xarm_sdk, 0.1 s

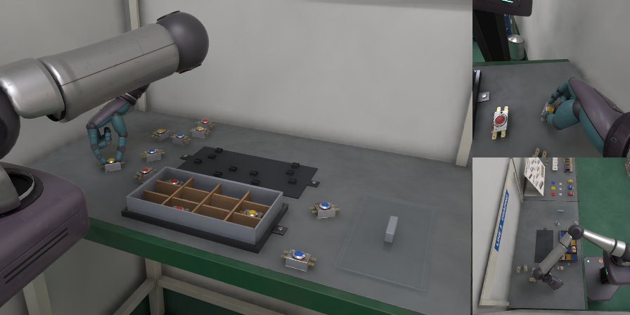R 482 121 30, -24 -25 -94, -73 68 0, 9, tips 16 30 124, 16 64 125, 6 44 68, -10 40 60, -21 40 55. Camera -325 -510 501, 84 33 -43, 37 -93 0
arm.set_servo_cartesian([481.8, 120.7, 29.7, 179.9, -20.0, -133.0])
arm.set_gripper_position(79)
arm.move_thumb(16.1, 29.8, 123.8)
arm.move_index(15.6, 64.0, 125.1)
arm.move_middle(6.5, 43.5, 67.6)
arm.move_ring(-9.6, 39.9, 60.2)
arm.move_little(-20.9, 40.3, 54.8)

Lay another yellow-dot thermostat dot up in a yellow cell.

arm.set_servo_cartesian([482.0, 120.5, 36.0, 179.8, -20.0, -133.1])
arm.set_gripper_position(0)
arm.move_thumb(16.1, 41.3, 120.9)
arm.move_index(17.6, 51.0, 121.1)
arm.move_middle(6.5, 43.5, 65.5)
arm.move_ring(-9.7, 40.4, 58.4)
arm.move_little(-21.1, 40.4, 53.5)
